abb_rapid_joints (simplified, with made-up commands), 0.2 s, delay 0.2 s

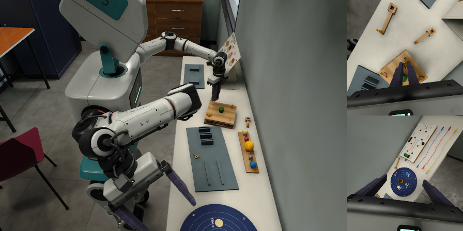R joints 109 -14 60 132 87 112 -50, 312 -464 403, 55 -15 -82, -78 -42 -45, 128. L joints 81 61 -91 80 -93 80 157, 501 422 98, 0 0 -100, 68 73 0, 15. Torso joints 392. Base. Camera 351 -745 986, -6 74 -67, 100 8 -1
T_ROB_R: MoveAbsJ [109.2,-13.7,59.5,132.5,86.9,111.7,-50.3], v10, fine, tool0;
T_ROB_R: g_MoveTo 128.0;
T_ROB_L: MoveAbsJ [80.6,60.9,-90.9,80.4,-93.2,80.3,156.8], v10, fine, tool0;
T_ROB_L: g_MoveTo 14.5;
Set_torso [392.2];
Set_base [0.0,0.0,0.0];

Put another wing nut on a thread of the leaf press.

T_ROB_R: MoveAbsJ [108.6,-13.7,60.2,133.2,87.6,111.4,-50.7], v20, fine, tool0;
T_ROB_L: MoveAbsJ [78.4,61.7,-91.8,80.2,-93.6,77.2,156.0], v80, fine, tool0;
T_ROB_L: g_MoveTo 0.0;
Set_torso [397.8];
